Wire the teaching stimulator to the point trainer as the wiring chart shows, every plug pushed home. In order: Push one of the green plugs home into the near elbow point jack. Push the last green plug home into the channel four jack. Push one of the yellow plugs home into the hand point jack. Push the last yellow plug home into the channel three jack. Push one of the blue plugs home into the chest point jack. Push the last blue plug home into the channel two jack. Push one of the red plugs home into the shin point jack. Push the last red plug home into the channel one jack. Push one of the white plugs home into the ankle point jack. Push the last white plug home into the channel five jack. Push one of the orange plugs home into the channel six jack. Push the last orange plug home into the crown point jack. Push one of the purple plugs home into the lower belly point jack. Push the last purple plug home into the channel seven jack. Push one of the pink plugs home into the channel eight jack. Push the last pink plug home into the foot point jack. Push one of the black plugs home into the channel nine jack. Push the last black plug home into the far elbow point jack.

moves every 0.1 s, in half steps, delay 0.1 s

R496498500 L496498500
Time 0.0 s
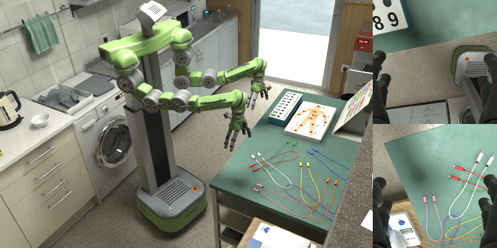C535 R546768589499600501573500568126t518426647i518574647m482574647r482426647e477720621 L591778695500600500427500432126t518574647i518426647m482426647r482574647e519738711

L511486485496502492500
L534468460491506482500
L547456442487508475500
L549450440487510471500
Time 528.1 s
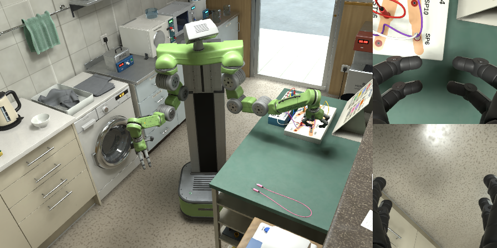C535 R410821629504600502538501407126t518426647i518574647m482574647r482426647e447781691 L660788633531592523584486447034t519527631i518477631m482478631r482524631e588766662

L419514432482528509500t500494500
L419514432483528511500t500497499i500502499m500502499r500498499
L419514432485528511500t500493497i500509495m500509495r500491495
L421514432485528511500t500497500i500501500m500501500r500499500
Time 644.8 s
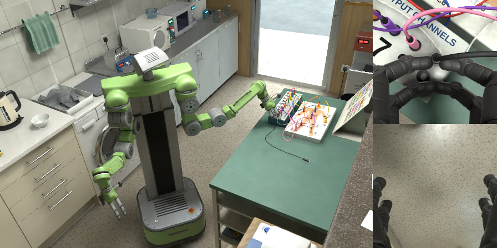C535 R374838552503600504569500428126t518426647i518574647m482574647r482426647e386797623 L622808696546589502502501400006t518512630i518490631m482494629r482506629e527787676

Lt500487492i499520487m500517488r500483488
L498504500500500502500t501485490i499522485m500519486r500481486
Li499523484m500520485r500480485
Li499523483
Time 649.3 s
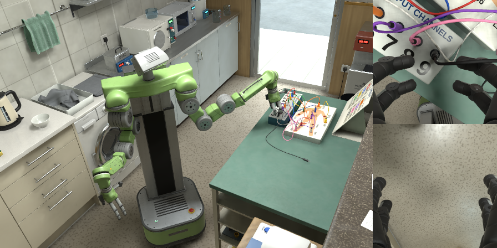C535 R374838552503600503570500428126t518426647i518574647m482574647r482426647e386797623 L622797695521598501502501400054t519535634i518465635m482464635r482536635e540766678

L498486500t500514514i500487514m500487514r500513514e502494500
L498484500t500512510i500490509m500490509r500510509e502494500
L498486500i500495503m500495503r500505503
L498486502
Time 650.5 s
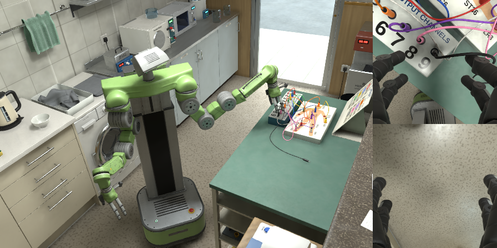C535 R374838552503600504569500428126t518426647i518574647m482574647r482426647e386797623 L622787695523597500516496401080t519548647i518452647m482452647r482548647e540761678

L488490509490472496500
L483490513490472496500
L479490517490472498500e484506509
L473492525490472498500e483512511
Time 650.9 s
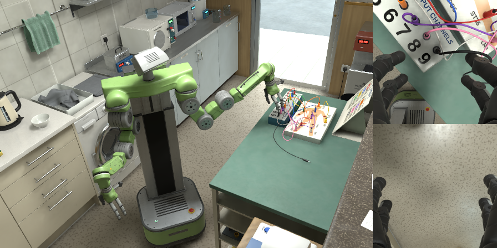C535 R374838552503600503569500428126t518426647i518574647m482574647r482426647e386797623 L619785698526596498536488408080t519548647i518452647m482452647r482548647e537761680

L464494536490474498500e473508515
Re500498500 L456494542492478498500e473512519
L466496532494486500500e481510513
Le494502506
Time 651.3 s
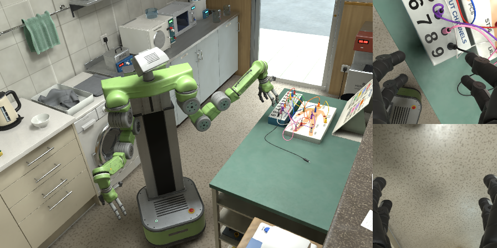C535 R374838552503600504569500428126t518426647i518574647m482574647r482426647e386797623 L611784705529596497551482416080t519548647i518452647m482452647r482548647e532763683

L498500502
hold
L498498500500502500500t500498500i500501500m500501500r500499500
L496476498506524498500t500493495i500507496m500507496r500493496
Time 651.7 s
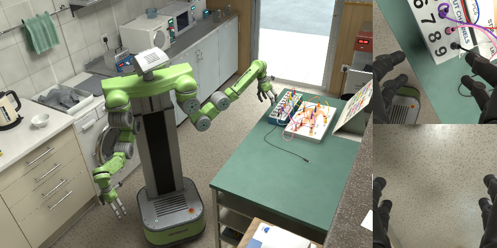C535 R374838552503600503569500428126t518426647i518574647m482574647r482426647e386797623 L611785706528596497550482415080t519548647i518452647m482452647r482548647e532763683

L496450496512550497500t500489490i500512489m500511490r500488490
L500444490514564495500t500489488i500513486m500513486r500487486
L503452484514566495500t500488489i500511488m500512488r500488488
L505464476516566495500t500491493i500510493m500511493r500490493e516484499
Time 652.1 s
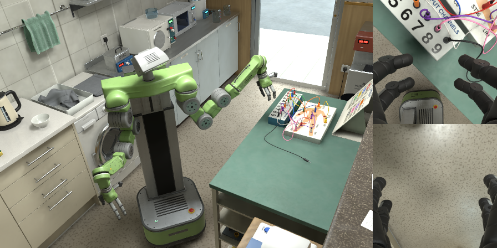C535 R374838552503600503569500428126t518426647i518574647m482574647r482426647e386797623 L612774703529595494509491401050t519534634i518468633m482467634r482532634e534757684

L507472472516566495500i500510497m500510497r500490497e514490495
L512478465514566493500i500506499m500506499r500494499e514492493
L514482459514566493500t500497500i500505500m500506500r500494500e515494489
L516490455516566493500t500495500i500505500m500505500r500495500
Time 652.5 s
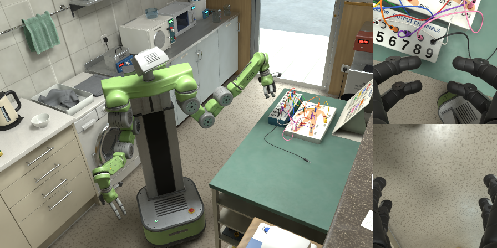C535 R374838552503600503569500428126t518426647i518574647m482574647r482426647e386797623 L614769695529595490458503409035t519528631i518476631m482477631r482523631e537755682

L518498451516564491500t500494500
L521504445514564491500t500494500i500503500
L521508441514566491500e513506479
L523510437515566489500t500501499m500502499r500498499e507502474
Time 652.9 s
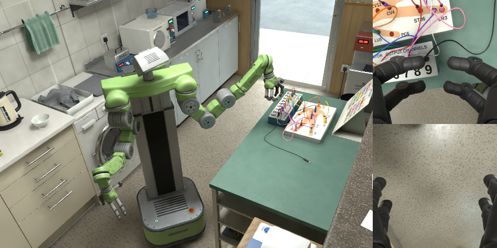C535 R374837552503600503569500428126t518426647i518574647m482574647r482426647e386797623 L620771681530594486417518447024t519520631i518481631m482480631r482519631e540757677

L525514435517566489500t500498498i500507497m500507497r500493497e509506472
L525514431517566489500t500501500i500501500m500501500r500499500e513510471
L526514429515564487500t500496499i500504498m500504498r500496498e515512471
L528516427515564487500t500499501i500497502m500497502r500503502e513512471
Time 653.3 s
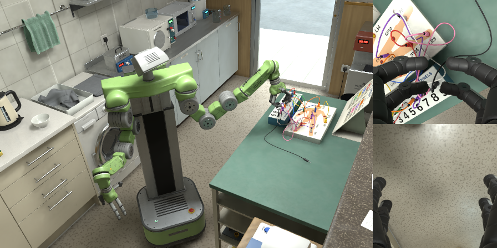C535 R374838552503600503570500428126t518426647i518574647m482574647r482426647e386797623 L626774666530594483405530496019t519519630i518484629m482484629r482516629e543758671

L528518425517566485500i500497501m500497501r500503501e518514469
Re500498500 L526526423517566485500e522530467
L526538423517564485500
L526546425515564483500
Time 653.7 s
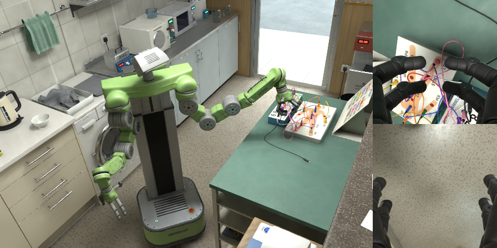C535 R374838552503600504569500428126t518426647i518574647m482574647r482426647e386797623 L632780650531593480416536540022t519519631i518481630m482481631r482519630e548764663

L524548425515564483500
L522544425517564483500
L520542427517564481500
L517538431517564481500
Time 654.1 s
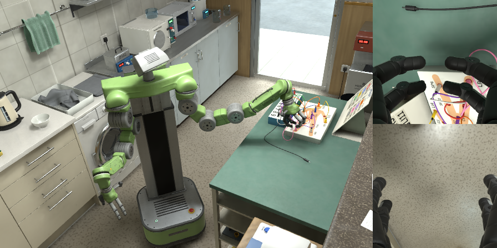C535 R374838552503600504569500428126t518426647i518574647m482574647r482426647e386797623 L637791633531592476451537579022t519519631i518481631m482481631r482519630e552773656

L517534433517564481500
L515534435517562481500
L511532438515562479500
L509530444515564479500
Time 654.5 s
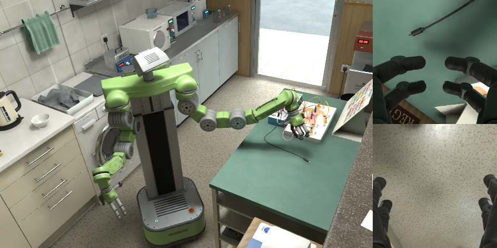C535 R374838552503600504569500428126t518426647i518574647m482574647r482426647e386797623 L641800616532591472505528596022t519519631i518481631m482481631r482519630e554778649

L506528450517562479500
L504526458517562477500
L502526462517562477500
L497528472517562477500
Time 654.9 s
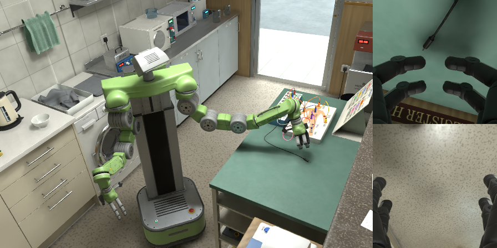C535 R374838552503600504569500428126t518426647i518574647m482574647r482426647e386797623 L643806608532590469548513587022t519519631i518481631m482481631r482519630e554781645

L495526478517560477500
L495518488511540485500
L496504496504516492500
L498498502
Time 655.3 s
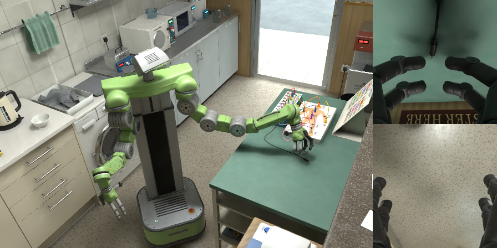C535 R374838552503600504569500428126t518426647i518574647m482574647r482426647e386797623 L642810604533589467572499569022t519519631i518481631m482481631r482519630e553785644

hold
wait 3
L496496502
hold
L498496502
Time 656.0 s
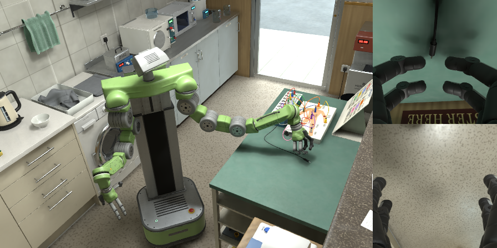C535 R374838552503600504569500428126t518426647i518574647m482574647r482426647e386797623 L642810604533588467572499569022t519519631i518481631m482481631r482519630e553785644

hold
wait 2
R498496502e500496498 Le502500500
R498490502e500492498 Le500498502
R498486500e500486498 L498500502e498494500
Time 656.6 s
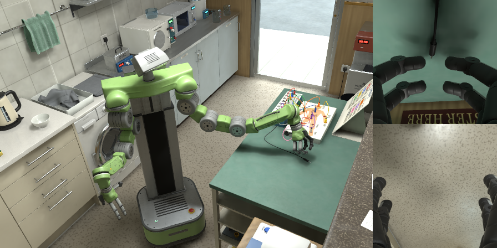C535 R374837552503600504570500428126t518426647i518574647m482574647r482426647e386796623 L642810604533588467572499569022t519519631i518481631m482481631r482519630e553785644

R498482500e500480498 Le496492502
R498476502e500476500 Le496488502
R498472502e500472500 Le496486502
R498468502e500470498 Le494486502
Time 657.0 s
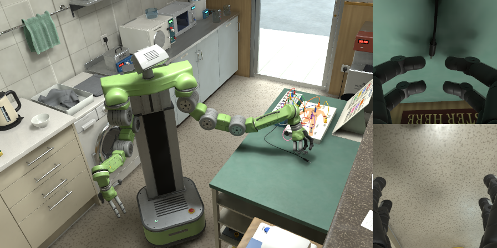C535 R374832552503600503569500428126t518426647i518574647m482574647r482426647e386791623 L642810604533588467572499569022t519519631i518481631m482481631r482519630e552782645

R498464502e500468498 Le494484502
R498462500e500464498 Le494482502
R498460500e500460498 Le494480502
R498458502e500460498 Le494478502
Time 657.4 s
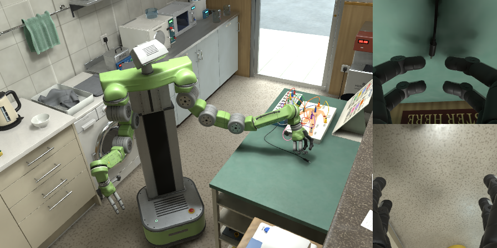C535 R374824552503600503569500428126t518426647i518574647m482574647r482426647e386782623 L642810604533589467572499569022t519519631i518481631m482481631r482519630e551778645

R498456502e500460498 Le494476502
R498458502e500460498 Le494476502
R498460502e500460498 Le494476502
R498460502e500460498 Le494474502
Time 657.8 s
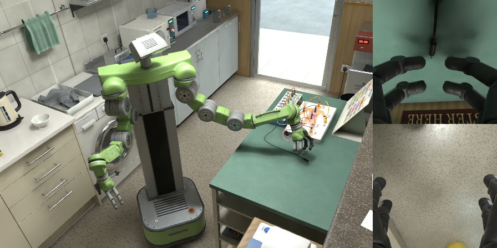C535 R374815552503600503570500428126t518426647i518574647m482574647r482426647e386774623 L642810604533589467572499569022t519519631i518481631m482481631r482519630e549773646

R498460500e500460498 Le494474502
R498462500e500460500 Le494472502
R498466502e500462500 Le496470502
R498470502e500466500 Le496472502
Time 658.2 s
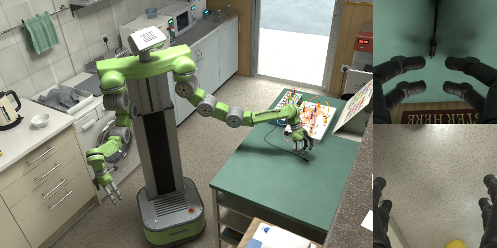C535 R374806552503600504569500428126t518426647i518574647m482574647r482426647e386765623 L642810604533589467572499569022t519519631i518481631m482481631r482519630e548767646

R498472502e500470500 L498494500e496474500
R498476502e500476500 Le498480500
R498482502e500482500 Le498486500
R498486500e500486498 Le500490500
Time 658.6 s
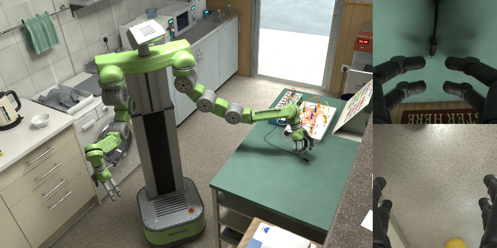C535 R374801552503600504569500428126t518426647i518574647m482574647r482426647e386759623 L642810604533589467572499569022t519519631i518481631m482481631r482519630e548762646

R498490500e500492498 Le500494500
hold
hold
hold
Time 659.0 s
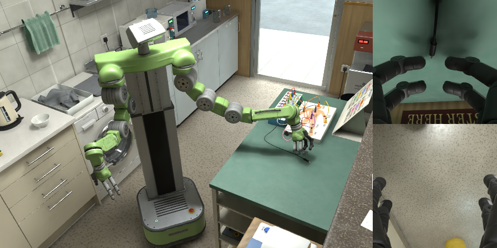C535 R374799552503600503569500428126t518426647i518574647m482574647r482426647e386758623 L642810604533588467572499569022t519519631i518481631m482481631r482519630e547761646

L496496502
L496496500
B499501500
L494498498 B498502500
L494498498 B498502500
L494498498 B498503500
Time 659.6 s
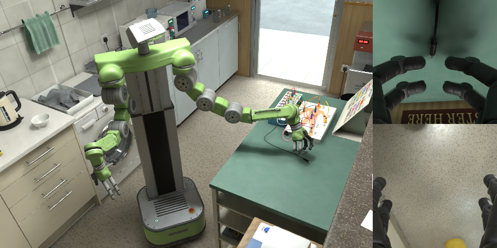C535 R375799553503600504569500428126t518426647i518574647m482574647r482426647e386758624 L642810604533588467572499569022t519519631i518481631m482481631r482519630e547762646

L494496494 B498503500
L492496494 B498503500
L492496494 B497504500
L490496492 B496505500
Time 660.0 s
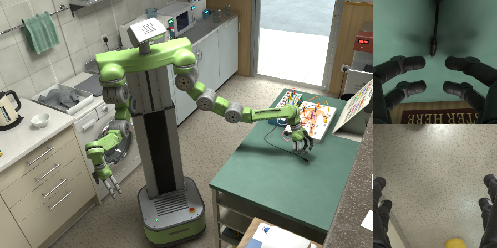C535 R376799554503600504569500428126t518426647i518574647m482574647r482426647e387758625 L642810604533589467572499569022t519519631i518481631m482481631r482519630e548763647

L492496492 B496505500
L490498492 B496505500
L489498487 B496506500
L489498487 B495506500
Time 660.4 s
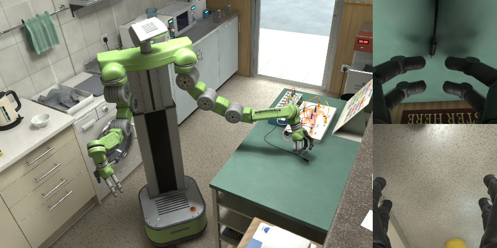C535 R378799557503600503569500428126t518426647i518574647m482574647r482426647e389758628 L642810604533588467572499569022t519519631i518481631m482481631r482519630e548763649

L489498487 B495506500
L487498487 B494507500
L487496487 B494508500
L487498485 B494508500
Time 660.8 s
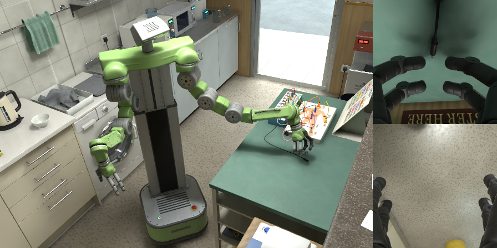C535 R380799559503600504569501428126t518426647i518574647m482574647r482426647e392758631 L642810604533588467572499569022t519519631i518481631m482481631r482519630e549764651

L487498483 B494508500
L485498483 B493508500
L483496483 B493509500
L483494481 B493509500
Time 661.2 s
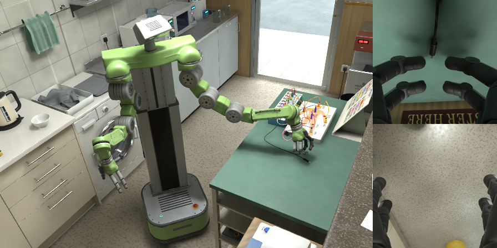C535 R383799563503600504569501428126t518426647i518574647m482574647r482426647e394758635 L642810604533589467572499569022t519519631i518481631m482481631r482519630e550766653

L485498481 B492510500
L483500481 B492510500
L483498479 B492510500
L483496479 B491511500
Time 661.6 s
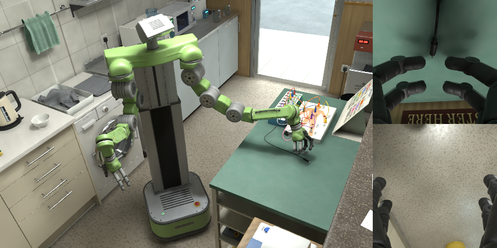C535 R386799568503600503569500428126t518426647i518574647m482574647r482426647e398758639 L642810604533588467572499569022t519519631i518481631m482481631r482519630e551766655

L481496477 B491511500
L481498479 B491511500
L481498479 B491511500
L481496475 B491512500
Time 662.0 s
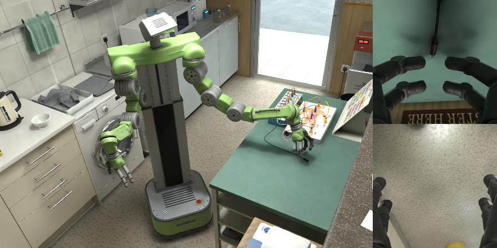C535 R390799573503600504569500428126t518426647i518574647m482574647r482426647e401758644 L642810604533588467572499569022t519519631i518481631m482481631r482519630e553767659

L481496475 B491512500
L481498477 B490512500
L479498477 B490512500
L477498475 B490513500
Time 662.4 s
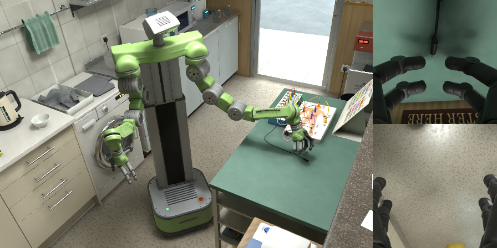C535 R394799578503600504569501428126t518426647i518574647m482574647r482426647e405758650 L642810604533588467572499569022t519519631i518481631m482481631r482519630e555768662

L477498475 B490513500
L479498473 B490513500
L481498473 B490513500
L479496473 B490513500
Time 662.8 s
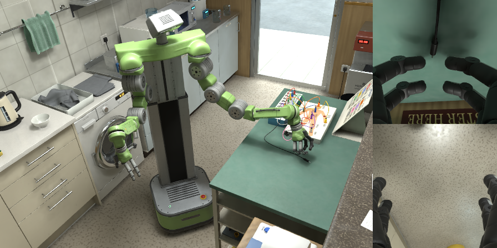C535 R399799585503600504569500428126t518426647i518574647m482574647r482426647e410758656 L642810603533588467572499569022t519519631i518481631m482481631r482519630e557768665

R498500502 L477496475 B489513500
L477498475 B489514500
L477498475 B489514500
L479498473 B489513500
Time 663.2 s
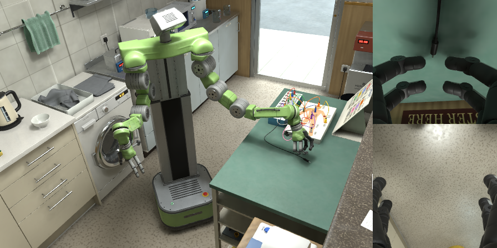C535 R402799590503600504569500428126t518426647i518574647m482574647r482426647e415758662 L642810604533588467572499569022t519519631i518481631m482481631r482519630e560769669

L479498473 B489513500
L477498473 B490514500
L477498471 B490514500
L479498473 B489514500
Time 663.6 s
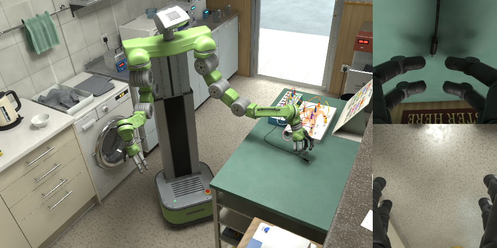C535 R407799596503600504569500428126t518426647i518574647m482574647r482426647e419758668 L642810603533588467572499569022t519519631i518481631m482481631r482519630e563768672

L477496473 B489514500
L477496475 B489513500
L477498473 B489513500
L477498473 B489514500
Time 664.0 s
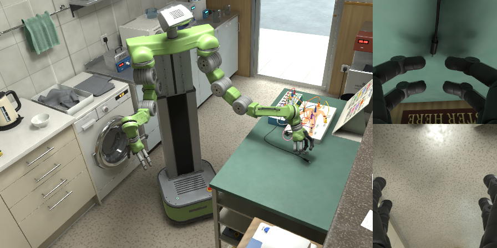C535 R412799603503600503569500428126t518426647i518574647m482574647r482426647e424758674 L642810603533588467572499569022t519519631i518481631m482481631r482519630e565768675

L479496473 B490514500
L481498475 B490513500
L479500475 B490513500
L477498475 B490513500
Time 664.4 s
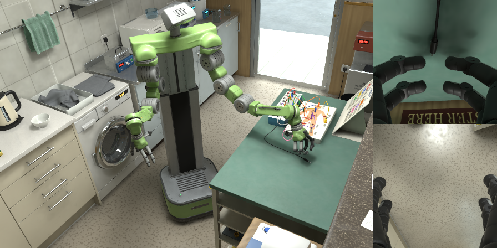C535 R416799608503600504569501428126t518426647i518574647m482574647r482426647e428758680 L643810603533589467572499569022t519519631i518481631m482481631r482519630e568767678

L479496475 B490513500
L479496475 B490512500
L481496475 B490512500
L479498475 B490512500
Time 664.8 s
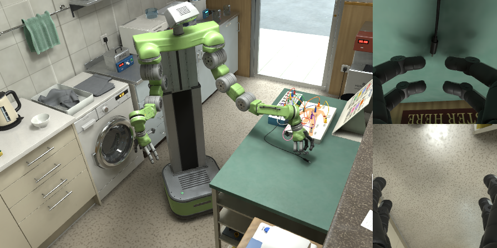C535 R421799615503600503569500428126t518426647i518574647m482574647r482426647e432758686 L643810603533588467572499569022t519519631i518481631m482481631r482519630e571766681

L481498477 B490512500
L481498479 B491512500
L481498479 B491512500
L483500479 B491511500
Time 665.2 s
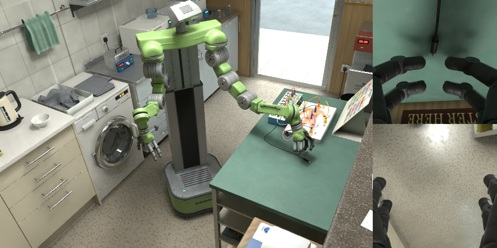C535 R424799620503600503569500428126t518426647i518574647m482574647r482426647e436758691 L642810603533588467572499569022t519519631i518481631m482481631r482519630e574764683

L483498479 B491511500
L481496479 B492511500
L483496479 B492510500
L483498481 B492510500
